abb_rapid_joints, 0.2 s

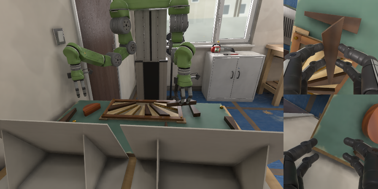R joints 31 -21 78 58 114 155 52, 421 -397 94, 0 0 -100, 85 52 0, 51, tips 19 -34 146, 18 34 146, -18 34 147, -18 -34 147. L joints 1 -22 88 44 125 141 -35, 486 208 89, 0 1 -100, 93 35 0, 25, tips 18 21 146, 18 -21 146, -18 -17 145, -18 17 145. Torso joints 699. Base. Camera 1261 111 472, -90 -14 -41, -13 99 -4
T_ROB_R: MoveAbsJ [30.5,-20.6,77.8,58.3,114.2,154.8,52.0], vmax, fine, tool0;
T_ROB_R: g_MoveTo 51.2;
T_ROB_R: Set_thumb [18.8,-33.6,146.2];
T_ROB_R: Set_index [18.4,33.6,146.3];
T_ROB_R: Set_middle [-18.4,33.6,146.8];
T_ROB_R: Set_ring [-18.4,-34.2,146.8];
T_ROB_L: MoveAbsJ [1.3,-22.1,87.8,43.8,124.8,141.1,-35.5], vmax, fine, tool0;
T_ROB_L: g_MoveTo 25.5;
T_ROB_L: Set_thumb [18.4,20.9,145.9];
T_ROB_L: Set_index [18.4,-20.6,146.0];
T_ROB_L: Set_middle [-18.4,-16.7,145.5];
T_ROB_L: Set_ring [-18.4,17.3,145.4];
Set_torso [699.2];
Set_base [0.0,0.0,0.0];

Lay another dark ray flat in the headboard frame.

T_ROB_R: MoveAbsJ [30.5,-21.1,79.5,57.0,114.6,154.4,52.3], vmax, fine, tool0;
T_ROB_R: g_MoveTo 51.0;
T_ROB_R: Set_thumb [18.8,-33.7,146.2];
T_ROB_R: Set_index [18.4,33.2,146.2];
T_ROB_R: Set_middle [-18.4,33.8,146.9];
T_ROB_R: Set_ring [-18.4,-34.4,146.8];
T_ROB_L: MoveAbsJ [-4.4,-20.0,86.9,43.0,125.2,141.5,-51.5], vmax, fine, tool0;
T_ROB_L: g_MoveTo 10.5;
T_ROB_L: Set_thumb [18.4,7.9,140.9];
T_ROB_L: Set_index [18.4,-0.8,138.1];
T_ROB_L: Set_middle [-18.4,-0.6,138.6];
T_ROB_L: Set_ring [-18.4,1.7,138.8];
Set_torso [696.0];
Set_base [0.0,0.1,0.0];
